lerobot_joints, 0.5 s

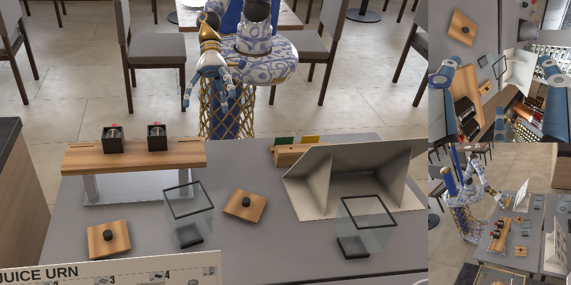R joints 33 25 -20 117 104 34 -94, 508 -361 320, 75 -22 -62, 39 -62 68, 142, tips 0 -80 147, 69 40 147, -69 40 146. Torso joints 588. Base. Camera 1341 -729 891, -72 32 -62, 38 92 3
{"j1.pos": 32.6, "j2.pos": 24.6, "j3.pos": -20.3, "j4.pos": 116.9, "j5.pos": 104.3, "j6.pos": 33.5, "j7.pos": -94.2, "grip.pos": 100, "thumb_x.pos": 0.0, "thumb_y.pos": -80.0, "thumb_z.pos": 146.7, "index_x.pos": 69.5, "index_y.pos": 40.1, "index_z.pos": 146.8, "middle_x.pos": -68.7, "middle_y.pos": 39.6, "middle_z.pos": 146.3, "t1.pos": 588.0, "forward.pos": 0.0, "left.pos": 0.0, "turn_left.pos": 0.0}

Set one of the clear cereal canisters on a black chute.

{"j1.pos": 32.6, "j2.pos": 24.8, "j3.pos": -20.2, "j4.pos": 116.8, "j5.pos": 104.5, "j6.pos": 33.5, "j7.pos": -94.3, "grip.pos": 100, "thumb_x.pos": 0.0, "thumb_y.pos": -80.4, "thumb_z.pos": 146.8, "index_x.pos": 69.6, "index_y.pos": 39.6, "index_z.pos": 146.0, "middle_x.pos": -68.3, "middle_y.pos": 39.3, "middle_z.pos": 146.6, "t1.pos": 588.0, "forward.pos": 39.4, "left.pos": 5.9, "turn_left.pos": 0.1}
